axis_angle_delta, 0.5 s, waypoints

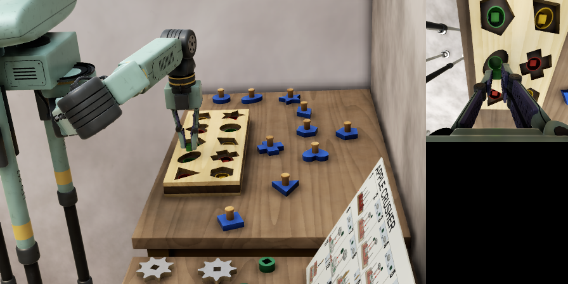R 490 46 89, 1 -1 -100, 100 7 1, 16. Base. Camera 830 -1421 751, -17 90 -41, 99 15 -8

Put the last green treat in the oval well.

position: -0.5 0.7 -1.4; rotation: 0.76 0.37 -0.53 0.5; gripper: 1.2
base: 0.1 0.0 0.0
